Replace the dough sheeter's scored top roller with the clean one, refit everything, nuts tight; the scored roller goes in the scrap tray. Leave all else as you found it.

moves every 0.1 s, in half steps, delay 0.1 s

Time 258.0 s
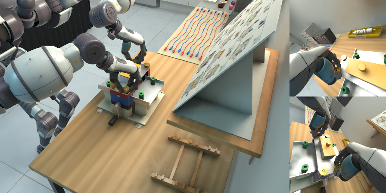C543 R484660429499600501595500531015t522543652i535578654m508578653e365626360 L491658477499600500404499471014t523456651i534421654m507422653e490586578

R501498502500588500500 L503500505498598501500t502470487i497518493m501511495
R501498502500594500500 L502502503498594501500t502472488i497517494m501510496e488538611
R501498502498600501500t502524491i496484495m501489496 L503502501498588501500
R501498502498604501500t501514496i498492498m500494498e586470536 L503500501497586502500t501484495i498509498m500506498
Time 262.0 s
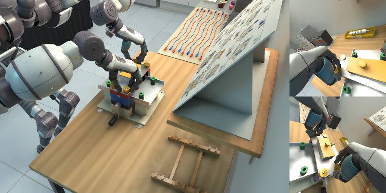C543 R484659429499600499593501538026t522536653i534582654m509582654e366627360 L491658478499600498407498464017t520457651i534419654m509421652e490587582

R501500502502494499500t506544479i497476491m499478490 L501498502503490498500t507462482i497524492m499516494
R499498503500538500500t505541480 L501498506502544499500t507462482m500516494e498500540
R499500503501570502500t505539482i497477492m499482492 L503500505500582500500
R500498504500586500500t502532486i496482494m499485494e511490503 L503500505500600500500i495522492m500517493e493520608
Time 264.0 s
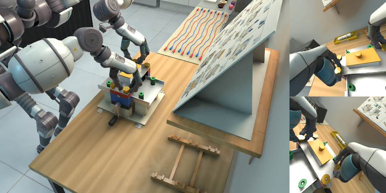C543 R484659430499600499600501508022t524538652i535581654m508581653e368624361 L492657478499600499400499498021t521460651i535419654m507418652e490590593

R501502497502418499500t498496501i499501500m501502501 L501500497505404497500t503481495i498510497m501508498
R503502498502448499500t501517496i499489498m500493497 L502498499504438495500t505463485i497519494m499518493
R503500501t503535487i498480494m499485493 Lt505460481i497522492m499519492
Rt505543480i497476491m499480490 Lt506460481i496523492m499519493
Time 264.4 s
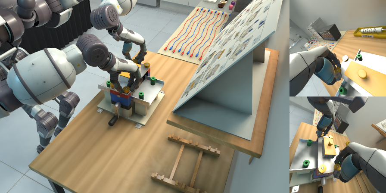C543 R484660429500600499586500551018t522541652i534580654m509578653e366629360 L492658477500600499415499448015t521457651i534422654m508421652e491587574

Rt505537483i497479492m499485493 Li496523492m499518493
Rt505532487i497481494m499487495 Lt507460480i496523491
R499498503500520500500t506536484i496479493m499485494 L500498504500524500500
R499498503500554500500t506540480i496477491m499482492e492478498 L500498504500562500500e497502562
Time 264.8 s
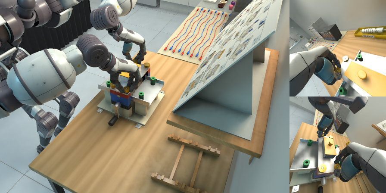C543 R484660429500600500586500551016t521542651i535579654m508577652e366629360 L492658477500600500414500449014t521457651i533423654m507422653e491586573

R500498504500578500500t505534485i496479493m499486494e497482499 L501498506498592501500
R500498504500588500500t504530488i497482494m500489495 L501500506498600501500
R502500503500592500500t505534485i496480493m500486494 L503500505498600501500e489534617
R502500503500596500500t506538482i497477491m500484493 L502500503498594501500
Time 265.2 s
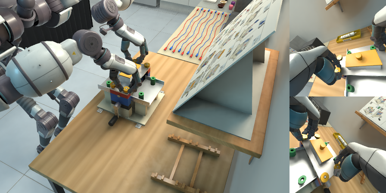C543 R484660429499600501600501499016t521542652i534579654m508576653e366626361 L492658478500600501400500508014t521457651i533422654m507423653e490589589

R502498503500600500500t507541480i497476491m499483492 L502500503498588501500e486542599
R504500502498606501500t509540480m499482491 L503500501497586502500
R504498502498608501500t512540481i495479492e603474549 L503500501497588502500e483544579
R504498502498590501500t515539481i494479491m500485493 L503500501497574502500
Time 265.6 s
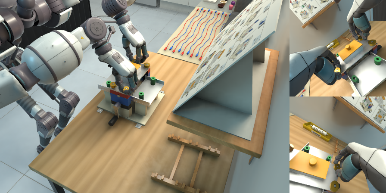C543 R484660430500600502576501435011t514544650i536576654m508575652e379622365 L492658478500600501424500565014t520457651i533423654m507422653e488597608

R503498501497550502500 L502500499497540502500
R502498499497518502500t520538482i495480492
Rt521537483 L500498496500502500500
Rt521536484i495481493m499485494
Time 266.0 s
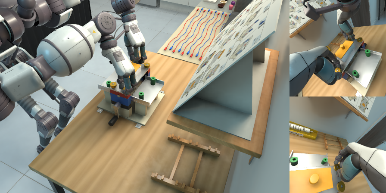C543 R484660430501600500552500415011t511544650i535576653m509575652e390620371 L492658479500600500442500582014t523458652i533422654m507424653e486602616

Rt521535484i495481493m499486494
Rt517528489i496485494m499489495 Lt502467486i498519493m500512495
R502500499501500502500t507511497i498494498m500496498e502486503 L500500496500498500500t501487496i499508498m500505498
R502500499501498502500t499500500i500499500m500500499e495478499 Lt500501500i499500500m501500500
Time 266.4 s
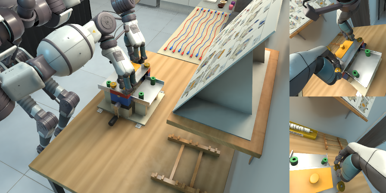C543 R484659430500600500552500415013t513543650i535577654m509575653e390620371 L492657479500600500443500582014t523458652i534423654m507424653e486602616

Ri501500500e496474500 L498500497501496502500i499499500m500499500
R502500499500492500500t501500500m500501500e493480500 L499500498501492502500i500499500m500499500
R502498499500460500500t501500499i500501499e463494480 L497500499500466500500t500499500i500499500m500499500e510504478
R499498498500422500500t501499499i499503499m500503500 L496498498502436499500t501501500i500497500m500497500
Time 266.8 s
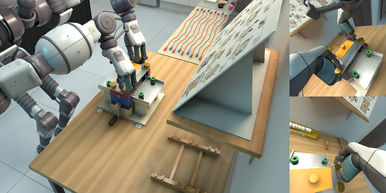C543 R485659430500600500556500417017t511540651i536578654m509577653e389616371 L492657478499600500439500579019t522461652i533421654m507422653e486601615

R498500497500402500500t501498499i500504500m501504500 L498500497502418499500t501501499i500497499m500497499
R498500497500396500500t501497500 L500498496502414496500i500497499m500498499
R499500498502398499500t501497501i500501501 L502500499502412496500i500499500m500499500e517462407
R501500497502404499500t505496502i499500501m500501501 L502498499502408496500t498504501i501498501m502497502
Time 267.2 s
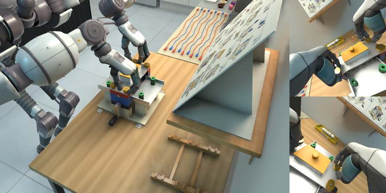C543 R484659430499600499596501471023t512538650i536581654m509582653e374620364 L492657478499600499407499536023t523462652i533417654m507419652e489599604

R500498496503410498500t509497503i498500501m500501502 L502498499502404496500t498503502i501502501m502501502e507448389
R500500496503414501500t508501502i498497500m500497501 L501500497503400498500t499500501i500506500m502505501e502448383
R500502496503416501500t504503501i499494500 L502498499503398498500t500497500i500505500m501504500e492442382
R502502499502440499500t501504500i500497500m500495500 L500498500505426497500t500496500i500502500m500505500e488450416
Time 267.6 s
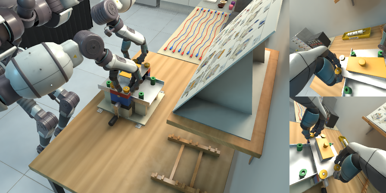C543 R484659429499600499597501525026t520535653i534581655m509582654e366625360 L492658478499600498402498479025t522465653i534419655m509419654e491590584

Rt500504500i500499499m499500500 L501498502i500499500m499500500
R497500502503500501500t500504500m500501500 L499498503503496498500t499500500i500501500m500501500
R498498504501508502500t501511497i499491498m500495498 L499498503501506497500t502482494i498510497m499510496
R499500503501510502500t503527490i497481495m499485494 L500498500499508498500t504465486i497519494m499519492
